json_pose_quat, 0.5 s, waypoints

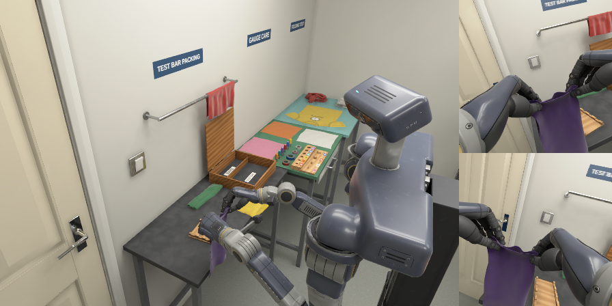R 507 -49 1067, 50 47 -73, 83 -1 56, 0, tips 14 42 125, 20 54 126, 2 49 127, -12 47 122, -28 49 109. L 508 49 1067, 49 -48 -73, -83 1 -56, 0, tips 15 -41 125, 20 -54 126, 4 -51 127, -13 -47 122, -28 -49 109. Base. Camera 33 773 1831, 43 -77 -48, -87 -49 1
{"right": {"position": [0.507, -0.049, 1.067], "rotation": [0.037, 0.610, 0.703, 0.364], "gripper": 0.000, "thumb": [0.014, 0.042, 0.125], "index": [0.020, 0.054, 0.126], "middle": [0.002, 0.049, 0.127], "ring": [-0.012, 0.047, 0.122], "little": [-0.028, 0.049, 0.109]}, "left": {"position": [0.508, 0.049, 1.067], "rotation": [0.035, -0.602, 0.710, -0.365], "gripper": 0.000, "thumb": [0.015, -0.041, 0.125], "index": [0.020, -0.054, 0.126], "middle": [0.004, -0.051, 0.127], "ring": [-0.013, -0.047, 0.122], "little": [-0.028, -0.049, 0.109]}, "base": [0.000, 0.000, 0.000]}

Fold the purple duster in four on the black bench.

{"right": {"thumb": [0.017, 0.064, 0.116], "index": [0.020, 0.039, 0.121], "middle": [0.004, 0.041, 0.123], "ring": [-0.012, 0.048, 0.121]}, "left": {"thumb": [0.017, -0.065, 0.116], "index": [0.019, -0.039, 0.121], "middle": [0.005, -0.042, 0.123], "ring": [-0.013, -0.048, 0.121]}}
